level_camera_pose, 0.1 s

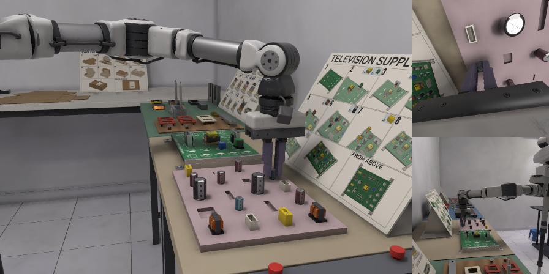R 140 247 680, 0 100 0, -98 0 -22, 12. Base. Camera 279, 0 25 97, 100 0 0
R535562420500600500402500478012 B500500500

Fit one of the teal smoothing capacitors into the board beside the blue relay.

R535559420500600500402500478000
